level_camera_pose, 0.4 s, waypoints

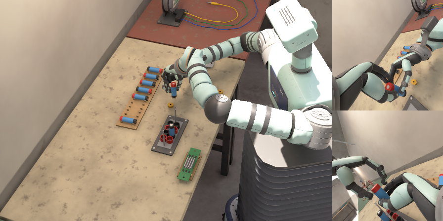R -29 1268 1359, 8 1 -100, -100 0 -8, 16, tips 13 24 104, 17 52 105, 3 53 105. L -27 1238 1359, 0 100 0, 81 0 -58, 30, tips 13 -18 104, 17 -61 106, 3 -61 105. Base. Camera 1422, -3 71 70, 100 5 0
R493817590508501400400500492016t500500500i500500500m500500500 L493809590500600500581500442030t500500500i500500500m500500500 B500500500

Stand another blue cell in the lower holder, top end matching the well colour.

R493817590508501400400500492001t502517494i500489495m500494497 L493809589500600500581500442026t500497500i500505499m500503500
